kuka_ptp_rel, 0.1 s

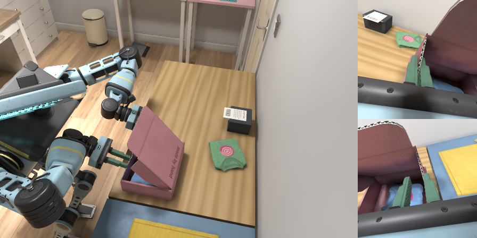R joints 153 22 -103 140 -139 102 116, 488 -65 973, 94 2 -33, 2 -100 1, 24. L joints 142 42 -104 139 -156 95 106, 547 158 954, 96 5 -29, 7 -100 6, 2. Torso joints 266. Base. Camera 769 -618 1813, -11 69 -71, 98 20 4

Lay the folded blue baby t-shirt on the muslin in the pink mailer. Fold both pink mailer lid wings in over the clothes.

R: PTP_REL {A1 0.84, A2 1.40, A3 0.89, A4 1.09, A5 1.05, A6 -1.73, A7 -2.35}
L: GRIP(3.2)
